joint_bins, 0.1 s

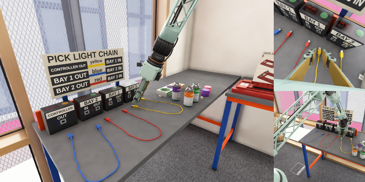R joints 8 62 84 47 17 -74, 1044 -71 60, 38 16 -91, 38 -92 0, 28. Torso joints 246. Camera 485 485 410, 66 -66 -35, -71 -71 -2

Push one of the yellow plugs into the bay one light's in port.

128 130 127 130 127 125 41 128
